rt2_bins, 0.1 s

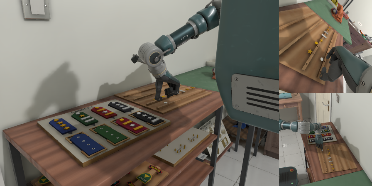R 491 -230 885, -1 1 -100, 1 -100 -1, 20, tips 17 22 106, 17 71 107, 7 44 74, -10 40 66, -21 39 60. Base. Camera -37 399 1175, 70 -65 -30, -68 -73 -1

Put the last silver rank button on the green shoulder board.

0 129 124 127 127 128 128 200 128 128 128 128 128 128 128 128 128 128 128 128 128 128 128 128 128 128
